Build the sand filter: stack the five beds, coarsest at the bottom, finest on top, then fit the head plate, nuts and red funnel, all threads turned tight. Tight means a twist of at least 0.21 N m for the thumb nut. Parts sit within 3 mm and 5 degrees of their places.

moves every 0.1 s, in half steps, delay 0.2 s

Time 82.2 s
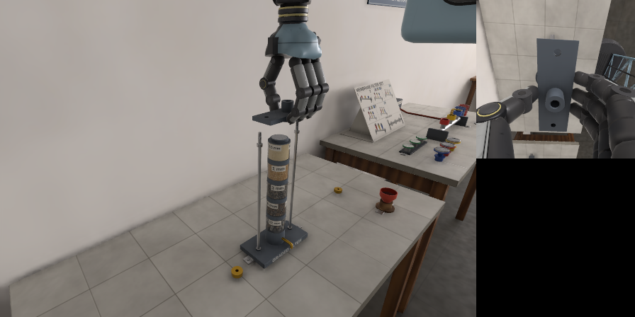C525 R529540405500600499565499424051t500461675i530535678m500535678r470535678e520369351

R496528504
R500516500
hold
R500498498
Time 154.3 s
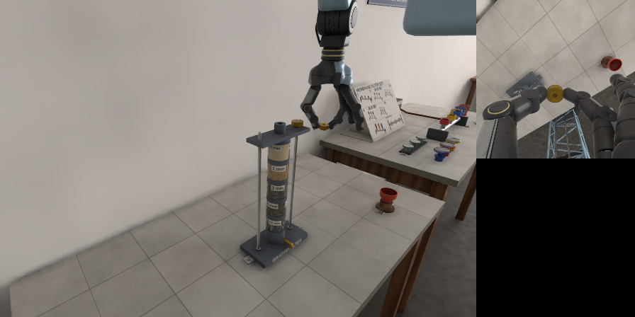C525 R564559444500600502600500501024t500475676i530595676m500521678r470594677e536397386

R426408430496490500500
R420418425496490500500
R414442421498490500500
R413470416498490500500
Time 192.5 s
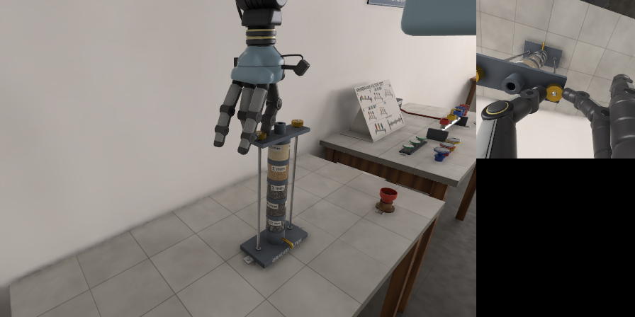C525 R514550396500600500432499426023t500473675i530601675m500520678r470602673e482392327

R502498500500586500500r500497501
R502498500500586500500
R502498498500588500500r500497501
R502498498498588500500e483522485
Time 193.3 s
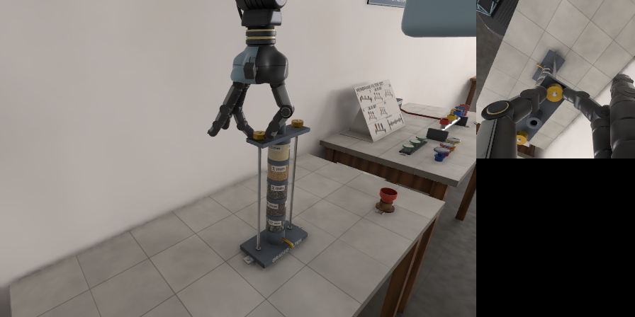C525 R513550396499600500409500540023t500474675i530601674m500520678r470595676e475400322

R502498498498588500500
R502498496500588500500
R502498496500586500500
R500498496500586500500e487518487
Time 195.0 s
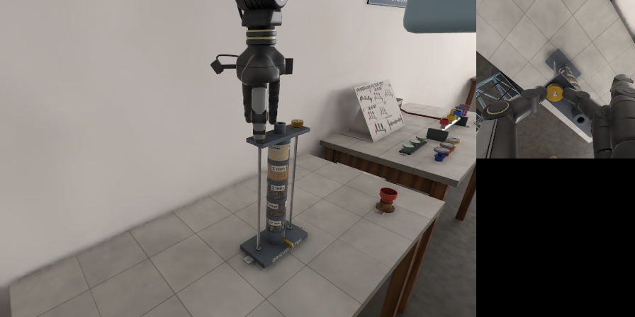C525 R514550397500600501511499599023t500474675i530601674m500521678r470595676e470408317

R500496498500464500500t500499500
R500494498500432500500t500498500m500500499
R500492498500414500500t500495500i500505497m500503499r500505497e508484503
R500492500500412500500t500494500i500512492m500506499r500515492e508484503
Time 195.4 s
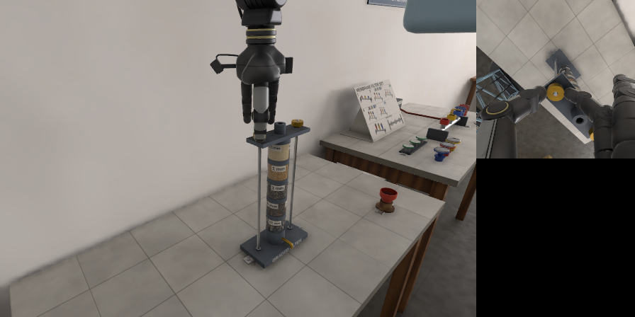C525 R514549396500600500506500600027t500473675i530600675m500524679r470595676e470408317

R500492500500412500500i500516489m500507499r500520488e508484503
R500496500500412500500t500498501i500511492m500504500r500519488e509484507
R500498500500412500500i500509493m500501500r500515489
R500500500500414500500i500508494
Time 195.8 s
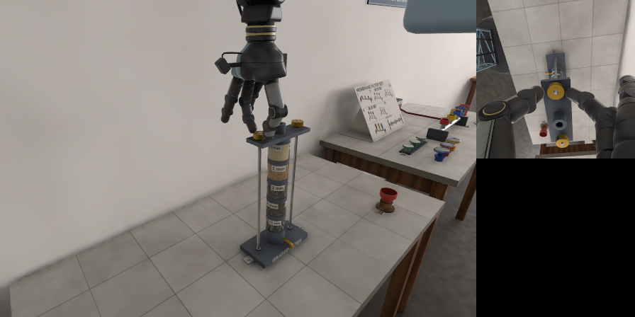C525 R514548396500600500449500586035t500469675i530608670m500528678r470604672e472404318

R500500500500414500500t500501500i500508493r500507495
R500500500500412500500r500504497e509488509
R500500500500412500500i500503497
R502498500500414500500i500504496
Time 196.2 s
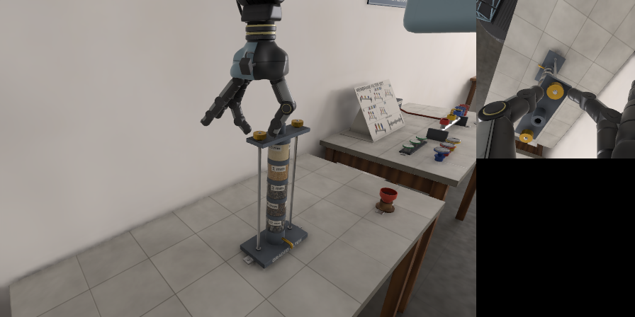C525 R514548396500600500406500533039t500468676i530622660m500530678r470622659e474400320

R502498500500414500500r500502498
R502500500500412500500
R500500500500412500500i500505496e511484509
R500500500500414500500
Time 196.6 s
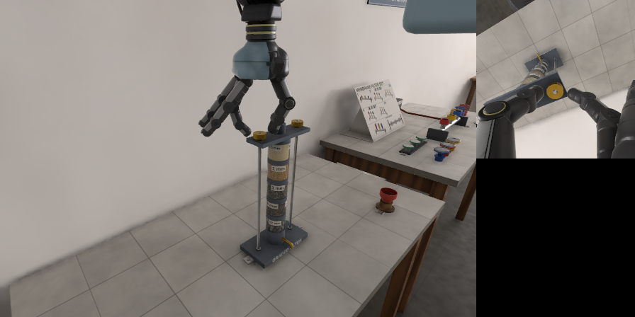C525 R514548396500600500404500472039t500468676i530621660m500530678r470622660e477397322

R500500498500414500500
R502500500500414500500i500501499e539458533
R502500502500412500500
R502498502500410500500
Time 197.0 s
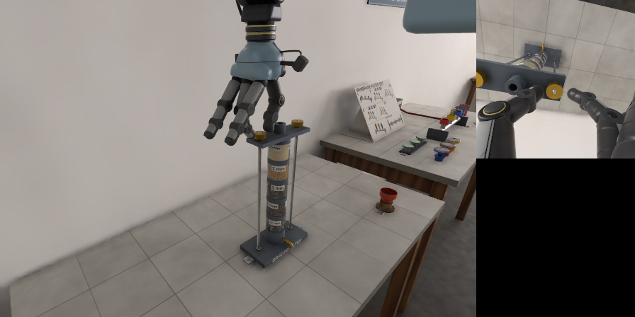C525 R514548396500600500438500421039t500468676i530625657m500530678r470622659e480393325

R500500500500408500500
R498498498500410500500
R502500500500410500500
R504500500500408500500
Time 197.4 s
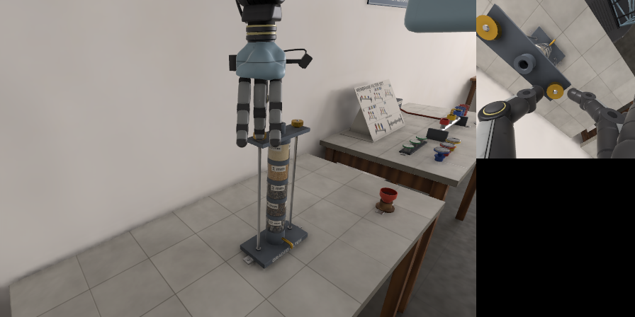C525 R514548396500600500497500400039t500468676i530625657m500530678r470622659e488386331

R500500500500406502500
R500500500500406500500
R502498502500404500500
R502502500500402500500
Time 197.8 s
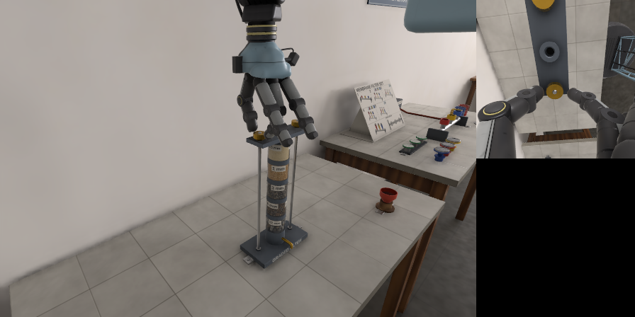C525 R514548396500600500559500419039t500468676i530625657m500530678r470622659e494381336

R500506500500402500500
R500512500500408500500
R500508500500440500500
hold
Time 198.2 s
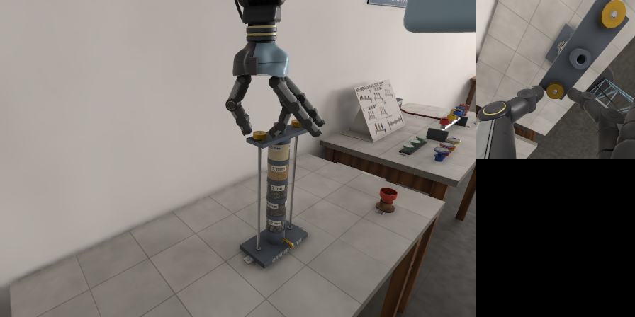C525 R514548396500600500597500475039t500468676i530625657m500530678r470622659e502377343

hold
hold
Rt500502500m500499500r500502498
Rt500505500m500495500
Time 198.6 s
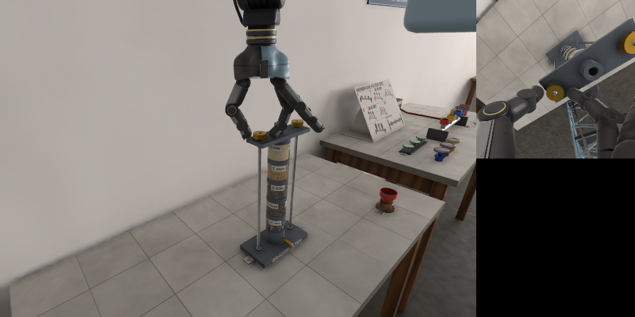C525 R514549396500600500600500502039t500468676i530625657m500530678r470622659e506376346

Rt500505500
R500500500500502500500t500505500
Rt500505500m500495500
Rt500502500
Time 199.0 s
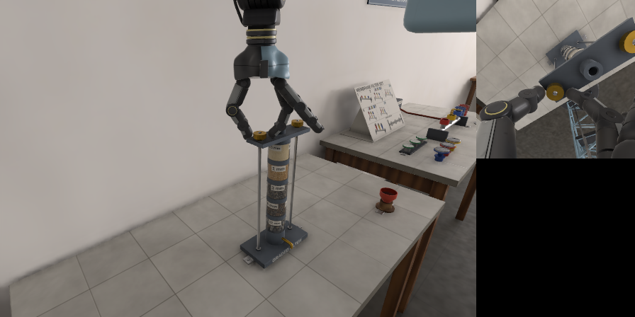C525 R514549396500600500600500501032t500471676i530625657m500527678r470622660e506376346

R502500500500506500500t500499500m500496500
R502500500500530500500t500505498i500499501m500493498
R500500500500558500500t500517494i500495504m500478491r500499500
R500500500500574500500t500527489i500493506m500465483r500496503
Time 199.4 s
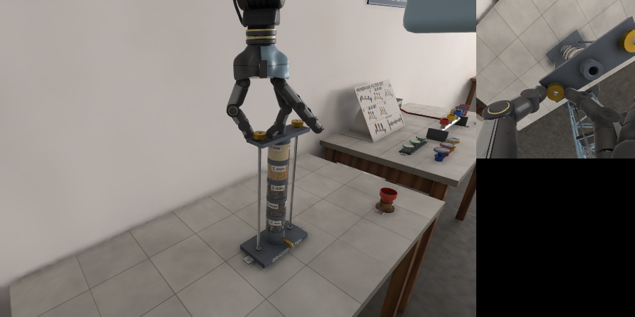C525 R514549396500600500600500499027t500473676i530625657m500523678r470621660e505376346

R500500500500578500500t500530487i500493506m500462480r500493506
R500500500500578500500i500492506m500461479r500494505
R500498500500578500500i500492506r500495503
R502498500500578500500i500492506r500496503
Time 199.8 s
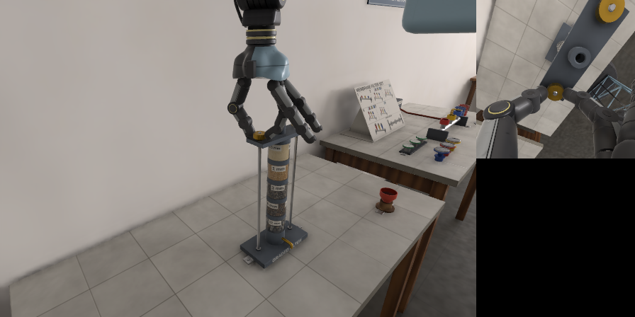C525 R514550396500600500589500455022t500476675i530619662m500521677r470615666e499379342

R502498500500578500500i500492505r500497502
R502498498500578500500i500492505
R502498498500578500500i500492505
R500498498500578500500i500492505
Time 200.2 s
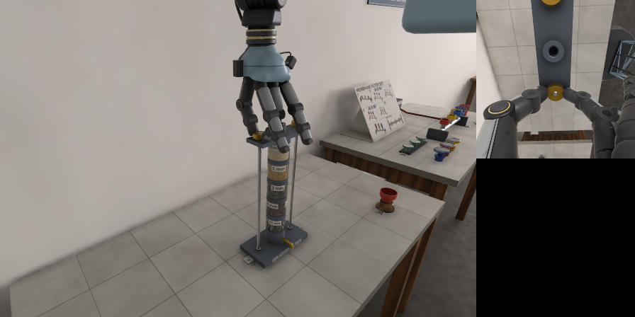C525 R514550396500600500551500414022t500476675i530610668m500521677r470608671e493383337

R502498498500576500500r500499501
R502498498500564500500
R502498498500550500500
R500498498500544500500r500500499
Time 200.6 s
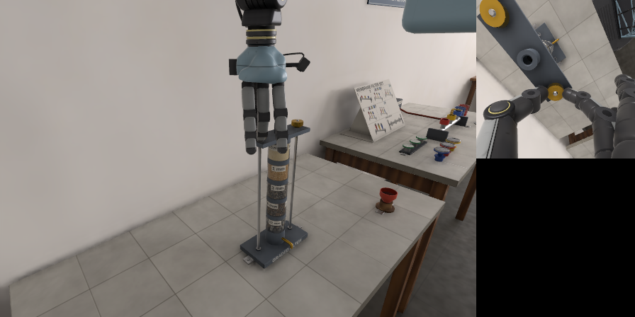C525 R514550396500600500499500400022t500476675i530601674m500521677r470608670e488387333

R500498498500542500500
R500498498500542500500
R500498498498542500500
R500498498498542500500
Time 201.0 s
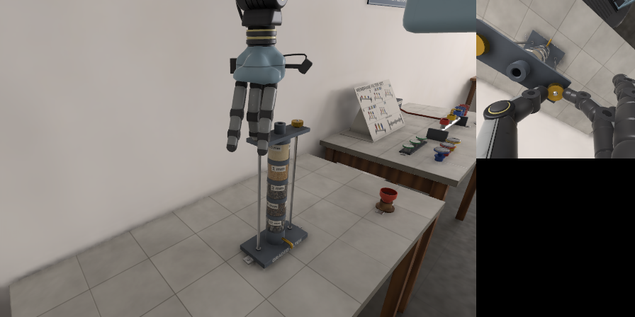C525 R514550396500600500465500406022t500476675i530599675m500521677r470604673e485389330

R500498498500542500500
R500498498500542500500
R500498498500542500500
R500498498500542500500
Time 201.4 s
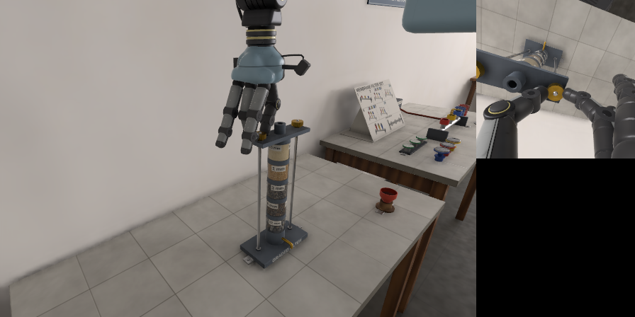C525 R514550396500600500439500421022t500476675i530599675m500521677r470602674e483391329

R500498498500544500500
R500498498500544500500
R500498498500542500500
R500498498500542500500
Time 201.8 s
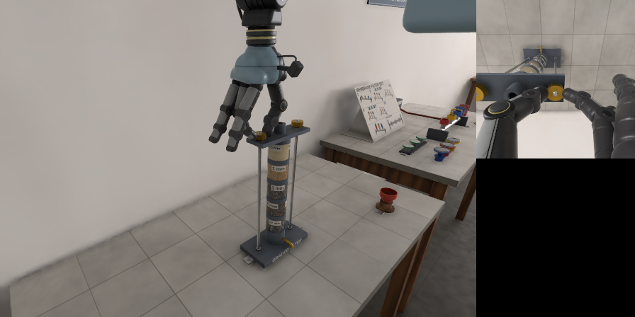C525 R514550396500600500418500443022t500476675i530599675m500521677r470602674e481393327

R500498498498542500500
R500498498498542500500
R500498498500542500500
R500498498500544500500
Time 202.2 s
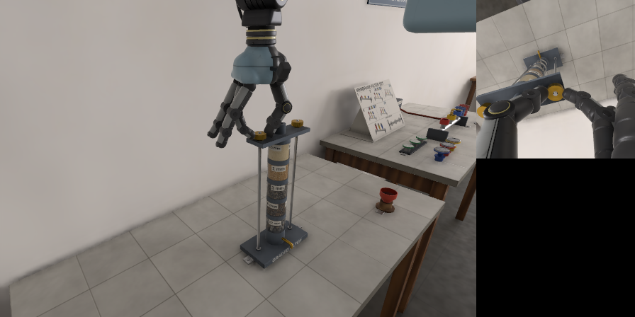C525 R514550396500600500404500470022t500476675i530599675m500521677r470602674e480395326

R500498498500542500500
R500498498500532500500
R500498498500522500500
R498498498500518500500
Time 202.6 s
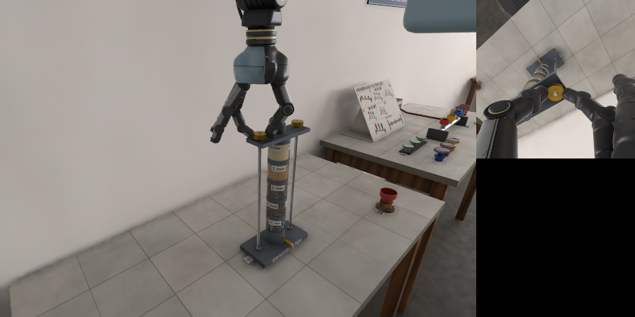C525 R514550396500600500400500499022t500476675i530599675m500521677r470602674e478396325

R500500500500494500500
hold
hold
hold
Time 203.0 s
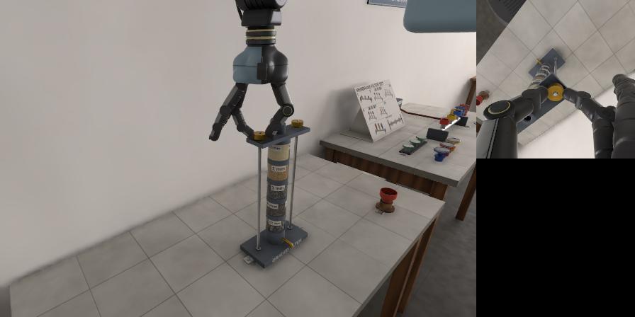C525 R514550396500600500401500511022t500476675i530599675m500521677r470602674e478397324

hold
R500498500500506500500
R500500500500512500500
hold
hold
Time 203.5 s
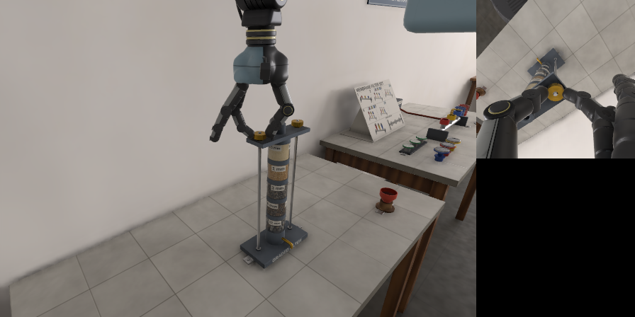C525 R514550396500600500400500505022t500476675i530599675m500521677r470602674e478397324

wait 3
Rt500514495m500478492r500503498
R500498500t500501500m500499500r500501500
Rt500499500m500501500
hold
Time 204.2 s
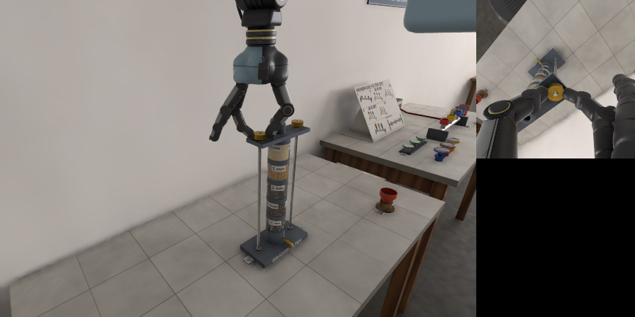C525 R514550396500600500400500508023t500476675i530599675m500522678r470601674e478397324

Rt500500499m500500499
R500500500500502500500t500499500i500502499m500501500
Rt500495500i500506497m500505500r500505497
Rt500490500i500514491m500510500r500513491
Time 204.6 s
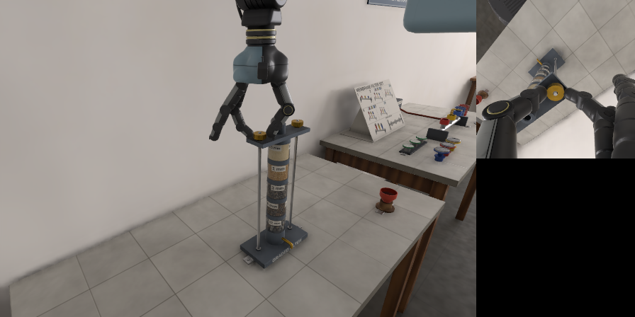C525 R514550396500600500400500509027t500474676i530599675m500524678r470602674e478397324

Rt500486500i500517488m500512500r500511493
Rt500487500i500514489m500512500r500514489
Rt500488500i500512491m500511500r500510492
Rt500490500i500509493m500510500r500511491
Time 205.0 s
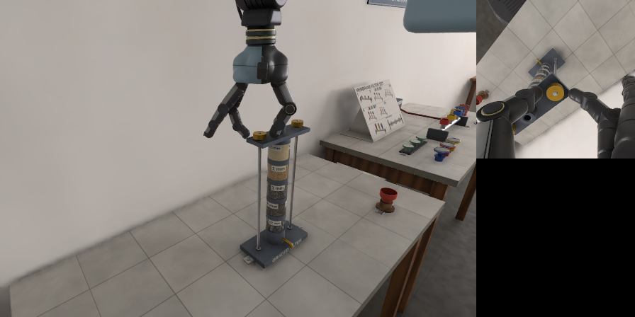C525 R514550396500600500400500510047t500464676i530613666m500534678r470612668e478397324

hold
Rt500496500
Ri500501499
Rr500501499
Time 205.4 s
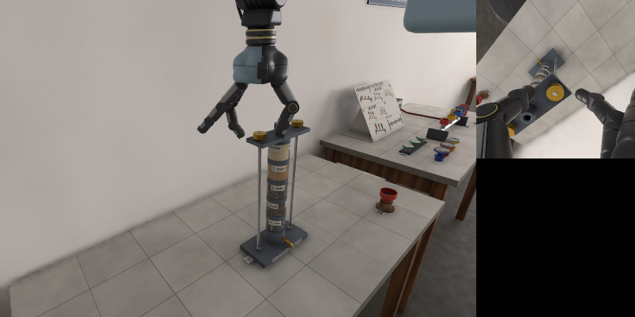C525 R514550396500600500400500510068t500453676i530624657m500545678r470624658e478397324

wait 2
R502486500
R502464500i500502498
R506444500
R518436505
R541446517
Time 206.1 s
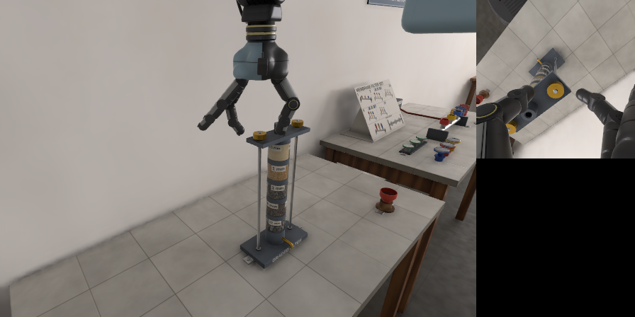C525 R514546397500600500400500510069t500453676i530623658m500545678r470623658e479395323

R568470530
R595490542
R612500551
R622502554
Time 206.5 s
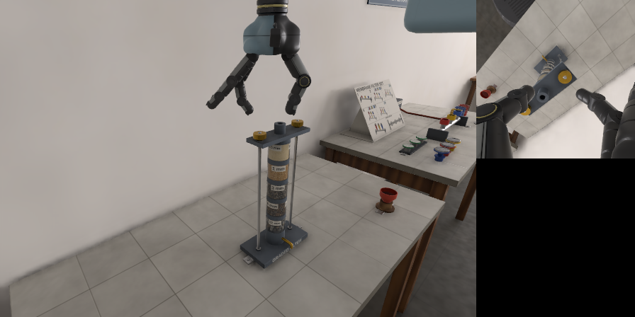C525 R521536399500600500400500510069t500453676i530623659m500545678r470623658e483388324

R624506554
R622508554e546522596
R622512552e550528596
R620518552e554532597
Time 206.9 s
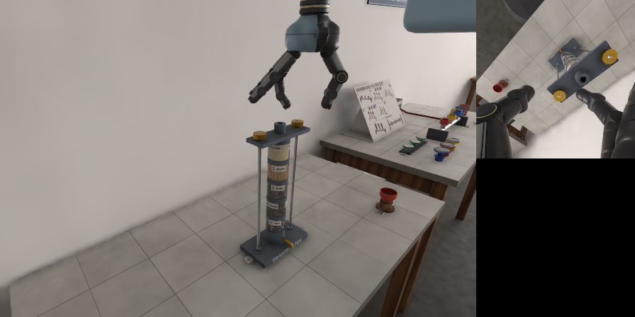C525 R542536408500600500400500510069t500453676i530623659m500545678r470623658e492389343

R620528552e560538597
R616538552
R612548549
R608558547
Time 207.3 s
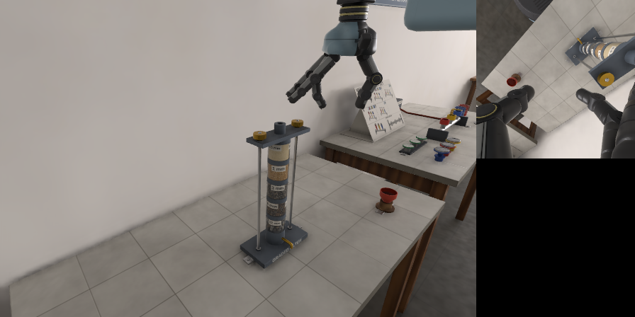C525 R569540421500600500400500510069t500453676i530623659m500545678r470623658e503395363

R605568545
R599578544
R593586542
R587592539
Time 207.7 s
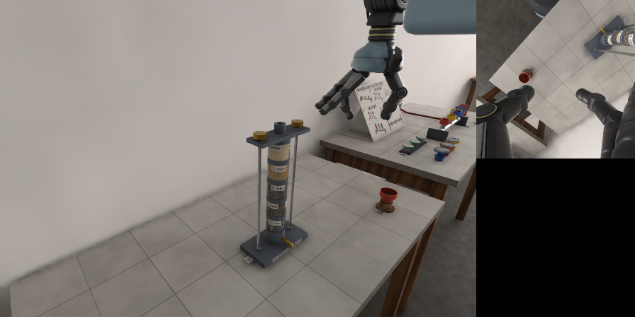C525 R592552430500600499400500510069t500453676i530623659m500545678r470623658e518407382

R583594537
R581596535
R579598535
R574604532502498500500
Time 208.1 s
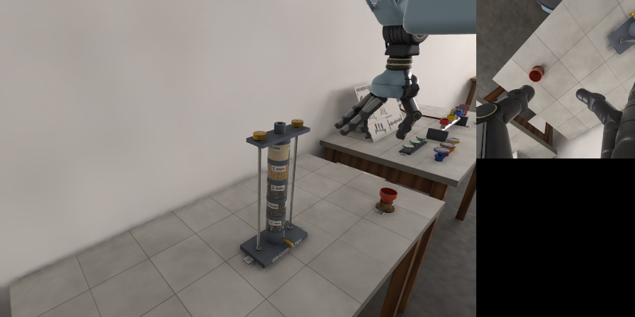C525 R608568437500600499400500510069t500453676i530623659m500545678r470623658e534425397

R564610529
R548610522
R531604517
R513586509
